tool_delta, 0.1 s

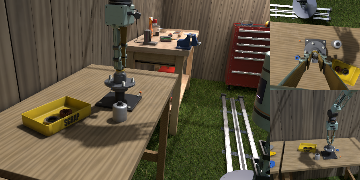R -58 273 1034, 0 100 0, -36 0 -93, 29. Base. Camera 460, 1 36 93, 100 -3 0

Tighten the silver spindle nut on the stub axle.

R501499500500500541472 B500500500
